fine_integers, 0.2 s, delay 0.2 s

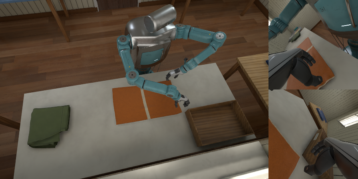R 642 60 115, 34 -1 -94, 12 99 3, 48, tips 15 15 125, 21 78 125, 4 78 126. L 385 101 95, 0 0 -100, 9 100 0, 48, tips 15 -15 124, 21 -78 125, 4 -79 126. Base. Camera 920 -437 1208, -42 16 -89, 30 95 3
64234,5960,11504,1729,27890,108,4826,1472,1515,12453,2094,7837,12533,404,7847,12552,38516,10124,9549,-1488,-31354,-33,4822,1527,-1509,12414,2125,-7813,12546,394,-7850,12572,0,0,0

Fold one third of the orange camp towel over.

64366,6107,7493,1607,28347,402,4854,1488,1490,12454,2088,7760,12529,410,7768,12546,38284,9119,6628,-1484,-31325,180,4834,1528,-1441,12451,2119,-7780,12547,397,-7855,12567,5,1,-2
